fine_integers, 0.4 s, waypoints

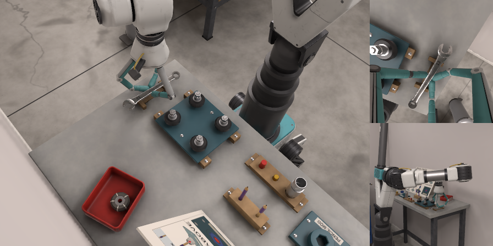R 440 -112 -2, 5 0 -100, 1 -100 0, 9, tips 0 -16 168, 5 6 166, -7 6 165. Camera 720 312 705, -36 -37 -86, -77 63 6
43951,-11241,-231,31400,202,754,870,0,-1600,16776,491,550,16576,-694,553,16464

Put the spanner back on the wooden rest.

44094,-11041,-1361,31748,595,916,0,0,-892,16413,269,-24,16368,-510,175,16300
